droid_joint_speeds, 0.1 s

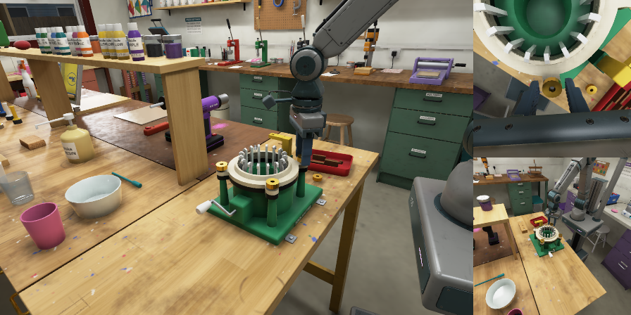R joints -11 11 -10 125 3 44 150, 439 14 998, 0 0 -100, 50 -87 0, 37. Torso joints 532. Camera 316 643 1312, 39 -80 -44, -91 -42 -4

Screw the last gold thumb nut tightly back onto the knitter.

[-0.02, -0.15, -0.02, -0.09, -0.04, 0.23, 0.04, 0.66, 0.000]
